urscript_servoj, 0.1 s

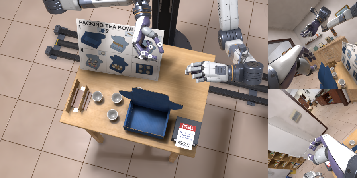R joints 102 35 -81 128 -146 84 0, 548 -5 555, 64 76 -14, 71 -65 -28, 18, tips 15 31 123, 24 62 125, 6 65 124, -10 40 66, -21 39 59. L joints 39 14 6 91 97 -99 -44, 535 131 389, -1 -71 -70, -9 70 -71, 18, tips 15 -31 123, 24 -62 125, 6 -65 124, -10 -40 66, -21 -39 59. Torso joints 793. Base. Camera 1000 18 1478, -32 -9 -94, -12 99 -5
servoj([1.7828, 0.6050, -1.4191, 2.2321, -2.5403, 1.4659, 0.0060]) # right
rq_move(208) # right
set_thumb([0.015, 0.031, 0.123]) # right
set_index([0.024, 0.062, 0.125]) # right
set_middle([0.006, 0.065, 0.124]) # right
set_ring([-0.010, 0.040, 0.066]) # right
set_little([-0.021, 0.039, 0.059]) # right
servoj([0.6883, 0.2399, 0.1045, 1.5953, 1.6868, -1.7242, -0.7731]) # left
rq_move(208) # left
set_thumb([0.015, -0.031, 0.123]) # left
set_index([0.024, -0.062, 0.125]) # left
set_middle([0.006, -0.065, 0.124]) # left
set_ring([-0.010, -0.040, 0.066]) # left
set_little([-0.021, -0.039, 0.059]) # left
set_torso([0.793])
set_base([0.000, 0.000, 0.0000])

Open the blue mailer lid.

servoj([1.7840, 0.6038, -1.4184, 2.2317, -2.5391, 1.4663, 0.0053]) # right
rq_move(239) # right
set_thumb([0.016, 0.042, 0.120]) # right
set_index([0.023, 0.057, 0.124]) # right
set_middle([0.006, 0.059, 0.122]) # right
set_ring([-0.010, 0.040, 0.063]) # right
set_little([-0.021, 0.039, 0.057]) # right
servoj([0.8159, 0.2268, -0.0905, 1.4781, 1.7339, -1.7682, -1.0734]) # left
rq_move(239) # left
set_thumb([0.016, -0.042, 0.120]) # left
set_index([0.023, -0.057, 0.124]) # left
set_middle([0.006, -0.059, 0.123]) # left
set_ring([-0.010, -0.041, 0.064]) # left
set_little([-0.021, -0.039, 0.057]) # left
set_base([0.000, 0.000, 0.0001])
